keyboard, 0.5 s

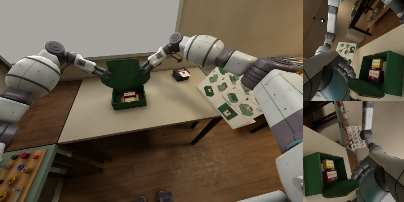R -36 407 619, -56 79 26, -63 -20 -75, 60, tips 21 17 153, 29 98 155, 6 98 155. L -318 413 569, 43 79 43, -85 20 49, 60, tips 21 -18 153, 30 -98 155, 6 -98 155. Base. Head -10 50. Camera 618, 0 77 64, 100 0 0

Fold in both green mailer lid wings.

R> a4 f7 s1 x1
